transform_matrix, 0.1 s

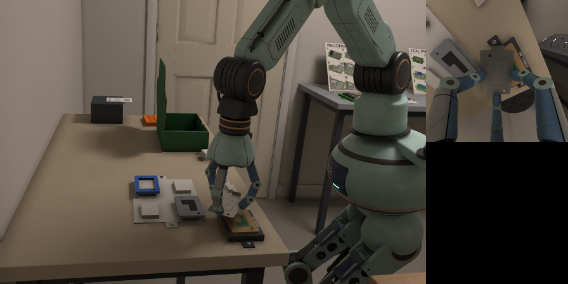R 417 371 59, 1 1 -100, -56 83 0, 49, tips 0 -32 146, 29 17 147, -28 16 146. Camera 519 1129 439, -8 -95 -32, -100 6 8
matrix: -0.830 -0.557 0.012 0.417 -0.557 0.830 0.006 0.371 -0.013 -0.001 -1.000 0.059; gripper: 0.049; thumb: 0.000 -0.032 0.146; index: 0.029 0.017 0.147; middle: -0.028 0.016 0.146

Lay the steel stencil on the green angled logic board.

matrix: -0.539 -0.842 0.003 0.393 -0.842 0.539 0.003 0.379 -0.005 -0.001 -1.000 0.055; gripper: 0.034; thumb: 0.000 -0.027 0.145; index: 0.022 0.013 0.145; middle: -0.022 0.013 0.145
